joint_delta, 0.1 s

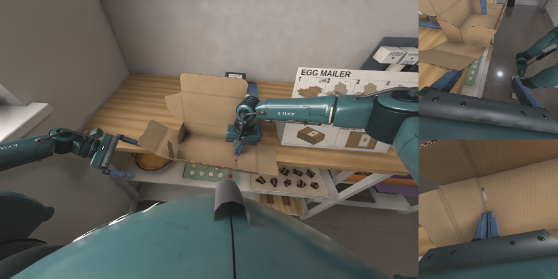R joints 85 20 -109 82 -88 69 -113, 469 -69 855, -6 2 -100, 7 100 1, 2. L joints 39 81 -71 97 -36 51 -115, 377 306 885, 15 -79 -59, -98 -5 -19, 110. Torso joints 433. Base. Head 6 50. Camera 102 8 1357, 64 7 -76, 10 -99 0

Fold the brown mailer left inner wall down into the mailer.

R476487498459522507462498 L539499517543444507578501 T499 B500500500
